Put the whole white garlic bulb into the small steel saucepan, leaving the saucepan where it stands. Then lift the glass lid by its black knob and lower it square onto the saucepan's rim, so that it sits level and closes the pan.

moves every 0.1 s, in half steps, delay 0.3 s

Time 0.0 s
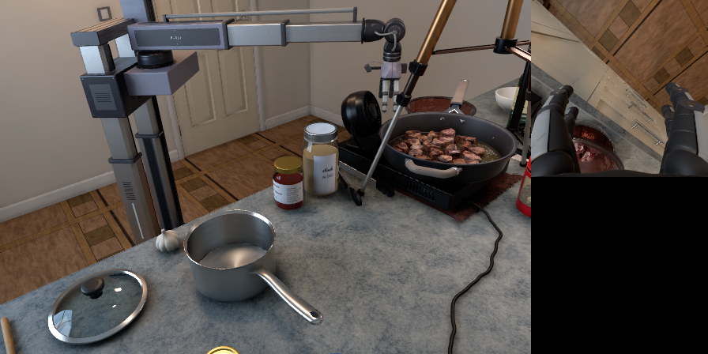C530 R604623589500600500516500599126t518426647i518574647m482574647r482426647e580562596

hold
R488500491501504498500t500506500i500494500m500494500r500506500
R470500476500512496500t500512500i500489500m500489500r500511500
R442500455498522493500t500511500i500489500m500489500r500511500
R420498438497532490500t500509499i500490499m500490499r500510499
R404498426497540486500t500506500i500489500m500489500r500511500
R394498418497544484500t500505500i500496500m500496500r500504500
R392496417497546484500t500505500i500496500m500496500r500504500
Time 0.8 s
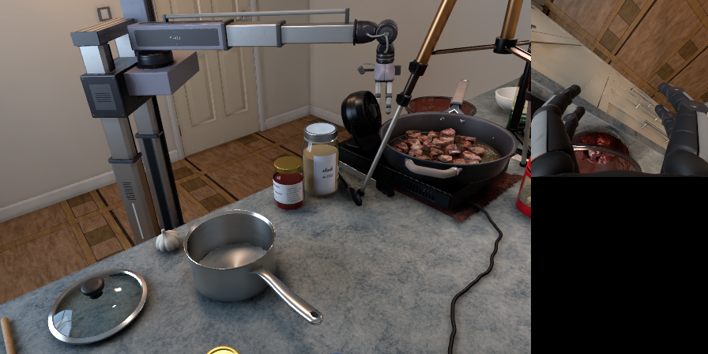C530 R596623583503600499527500596108t518438647i518562647m482562647r482438647e573562592

R395496416497546486500t500499500i500492500m500492500r500508500
R393496415497548484500t500511501i500474499m500474499r500526499
R393494413499550485500t500501500i500500499m500500499r500500499
R393494415500550483500t500501500i500507500m500507500r500492500
R395492414499550485500t500497499
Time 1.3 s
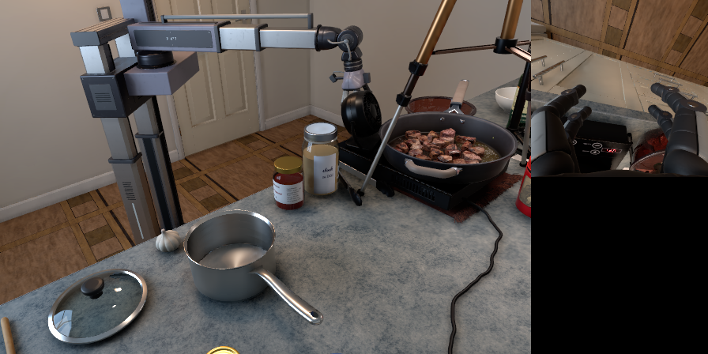C530 R567622560516598492565495576083t518446647i518545647m482545647r482455647e535562576

R393492413500552483500r500495500
R396492412500554483500i500502500m500502500
R399492416500552483500
R398490413500554483500
R398490413500554483500
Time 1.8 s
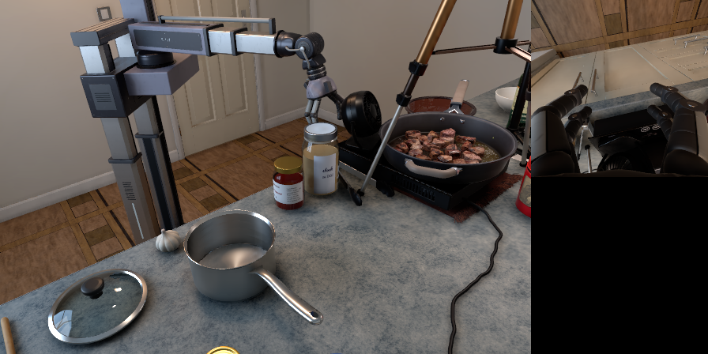C530 R540620538526595483590483540088t518447647i518552647m482552647r482448647e504562563

R400490414500556483500
R400490414503556482500
R400490412503556480500
R399490409503558480500
R401492410505560481500
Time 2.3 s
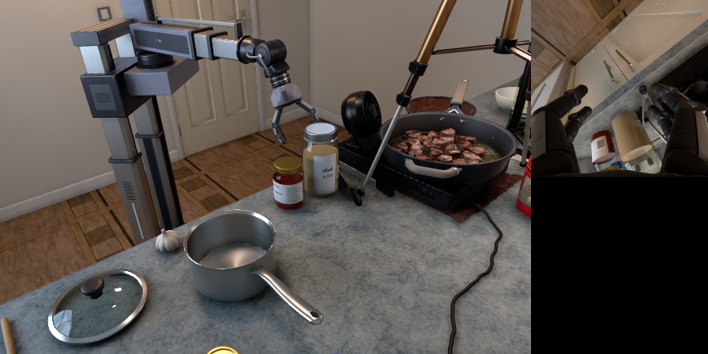C530 R517618518529591472595469498089t518447646i518552647m482552647r482448647e483562554

R402492408505562481500
R404494407508562479500
R403494404508562479500
R405496405510562478500
R411498407510564478500
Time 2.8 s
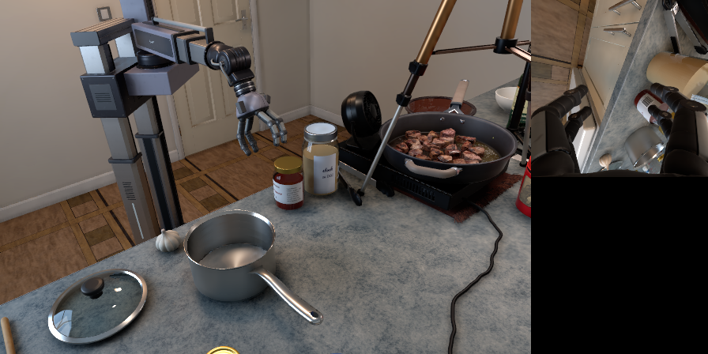C530 R488616493527587460570453446089t518447646i518552647m482552647r482448647e458562538

R413498406510564478500
R417500407510564478500
R422500407511564476500
R427500409512564474500
R431500410510564474500
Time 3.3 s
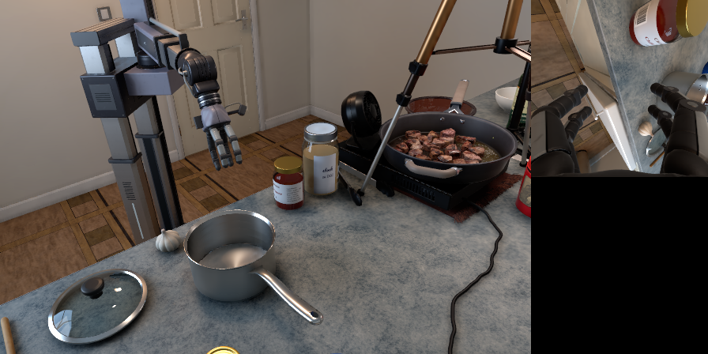C530 R465615469521587454520451415089t518447646i518552647m482552647r482448647e441562519

R438500415510562474500
R441500416508564473500
R451500420509562471500
R456500422509562471500
R464500425509562469500
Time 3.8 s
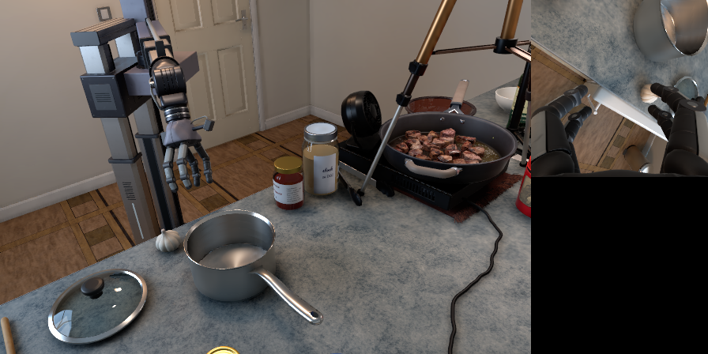C530 R447615446515587453461461417089t518447646i518552647m482552647r482448647e430562499

R471500428507564469500
R480500433507560470500
R489500443506554472500
R496500454505544476500
R500500466504534482500
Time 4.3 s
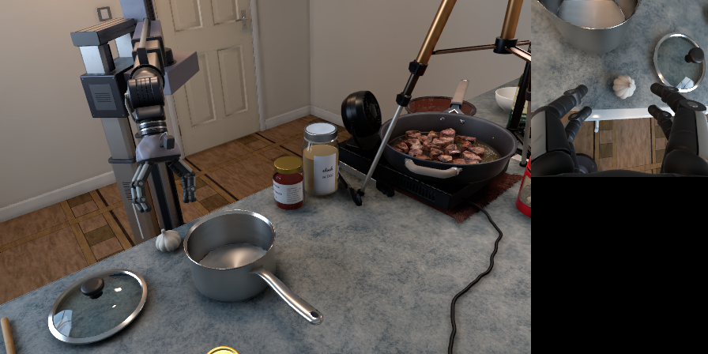C530 R438615427512587452415484450089t518447646i518552647m482552647r482448647e424562481

R502500477503524486500
R502500488501516492500
R500500494500508496500
R501500496501504498500
R501500498
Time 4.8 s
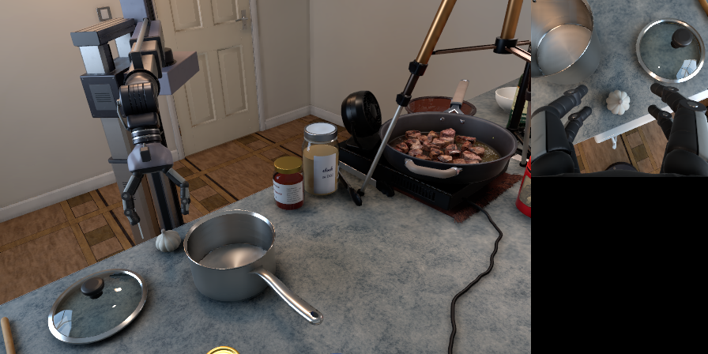C530 R438615419512587451403499476089t518447646i518552647m482552647r482448647e425562473

hold
hold
hold
R500510500e499512502
R500528500e500528500
R500546500e501542498
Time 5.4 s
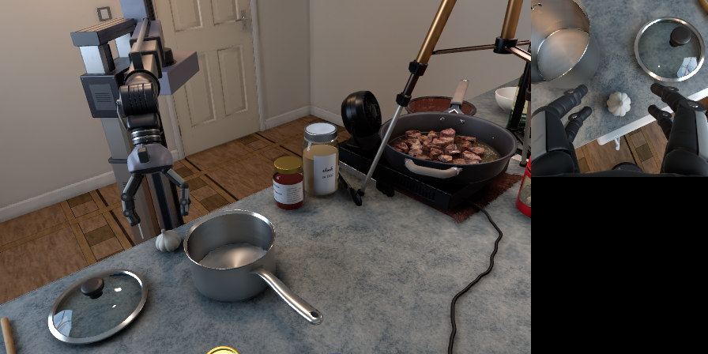C530 R438615419511587451403500477089t518447646i518552647m482552647r482448647e425562473

R500556500e501548496
R500558500e502548494
R500554500e501546496
R500546500e499548504
R500528500e498532506
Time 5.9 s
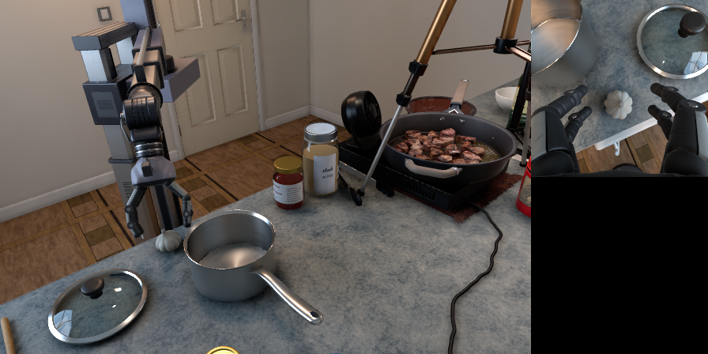C530 R438625419511587452403500477089t518447646i518552647m482552647r482448647e425572472

hold
hold
hold
R500500500
Rt500502500
